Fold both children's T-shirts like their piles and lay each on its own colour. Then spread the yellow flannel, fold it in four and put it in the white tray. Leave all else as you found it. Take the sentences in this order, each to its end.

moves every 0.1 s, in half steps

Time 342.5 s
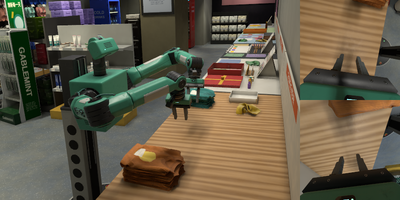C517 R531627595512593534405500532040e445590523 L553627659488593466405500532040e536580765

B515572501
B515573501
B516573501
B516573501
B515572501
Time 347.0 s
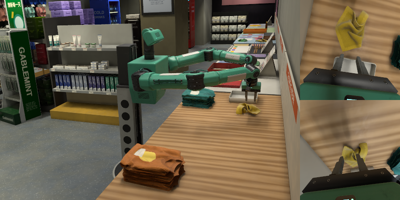C517 R652650717511593534405500532040e556600670 L668650780488593466405500533040e611596868

L498498501502498499500
R502500504500504500500 L500498496502496499500
R506500508498508501500 L502498490502492499500
R510506513496512502500 L506502484504486498500
R515510515496516502500 L508506479504480498500
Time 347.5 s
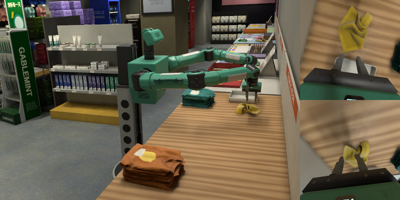C517 R654651719513594532408499539040e558600672 L669650778491594467403500525040e612596866

R518516516496520502500 L510514476506476499500
R516522517494522502500 L508518479506474499500
R515528515494522502500 L507522482506474498500
R513530514494522502500 L506528482507476497500
R511532511494522501500 L506532482506474499500
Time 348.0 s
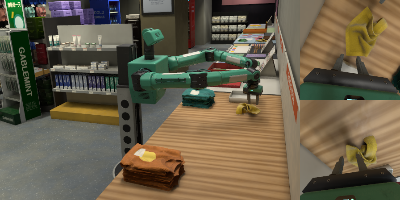C517 R658658723515596525416499555040e562601678 L672656773499596471400500504040e613595860

R509534507494520501500 L505534487506474499500
R505538507494516502500 L504536490506476499500
R504542505496512502500 L503538492506478498500e504506474
R502546504498508501500 L501546493504486498500
R501548502 L499548494
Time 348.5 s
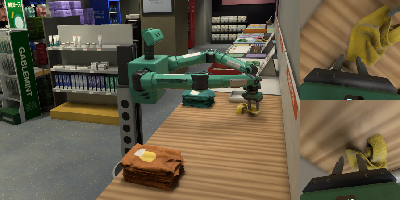C517 R661670725517597519425500566040e564605681 L673669770504597476401500483040e614597855

R500538500 L499544498
R497526499 L497530499
R497510499 L496514500
L496502500
hold
hold
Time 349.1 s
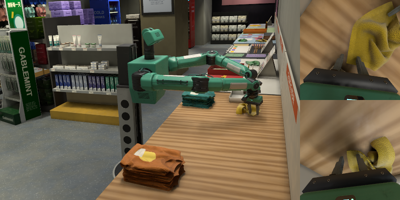C517 R661675725517597519425500566040e565608682 L674675769504597476401500483040e614601854

R498500501
R498502501 L497500499
R498502501 L497504499
R498504501 L499504498
R498506501 L499504498
